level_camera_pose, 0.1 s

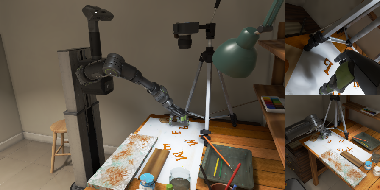R 185 520 1123, -1 100 0, 97 1 -23, 57, tips 16 0 113, 17 97 110, 7 50 71, -12 46 64, -26 44 59. Camera 1310, -1 29 96, 100 5 0
R546630531499600500597501477057t500500500i500500500m500500500r500500500l500500500

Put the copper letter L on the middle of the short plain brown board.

R550632529499600500597501477042t501513492i501491495
